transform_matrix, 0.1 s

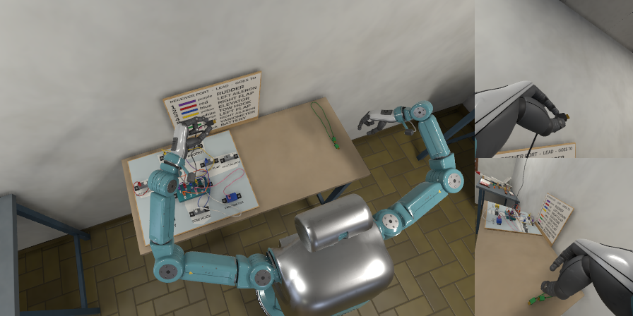R 474 -389 242, -4 31 -95, 75 64 18, 15, tips 15 26 124, 15 68 126, 7 44 74. L 528 266 557, 34 -89 -31, -76 -6 -64, 3, tips 17 -35 124, 15 -61 125, 7 -45 65. Base. Camera 23 322 1356, 41 -12 -90, -33 -95 -2
right matrix: -0.661 0.749 -0.037 0.474 0.705 0.638 0.309 -0.389 0.255 0.178 -0.950 0.242; gripper: 0.015; thumb: 0.015 0.026 0.124; index: 0.015 0.068 0.126; middle: 0.007 0.044 0.074
left matrix: -0.553 -0.762 0.337 0.528 -0.453 -0.065 -0.889 0.266 0.699 -0.644 -0.309 0.557; gripper: 0.003; thumb: 0.017 -0.035 0.124; index: 0.015 -0.061 0.125; middle: 0.007 -0.045 0.065
base: 0.000 0.000 0.000

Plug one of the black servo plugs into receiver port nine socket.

right thumb: 0.015 0.025 0.125
left matrix: -0.581 -0.701 0.414 0.535 -0.458 -0.139 -0.878 0.294 0.673 -0.700 -0.240 0.602; gripper: 0.000; thumb: 0.016 -0.042 0.122; index: 0.016 -0.055 0.124
